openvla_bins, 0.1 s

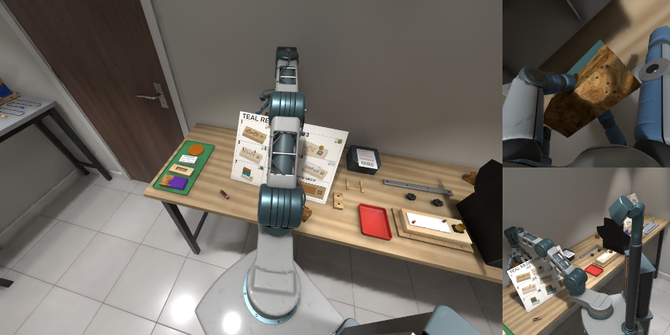R 125 -223 899, 0 67 74, 22 -72 65, 43, tips 0 -31 156, 108 0 151, 0 31 156, -99 0 155. Base. Camera 699, 0 -67 -74

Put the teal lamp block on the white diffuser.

142 125 119 128 128 128 45 128 128 128 128 128 128 128 128 128 128 128 128 128 128 128
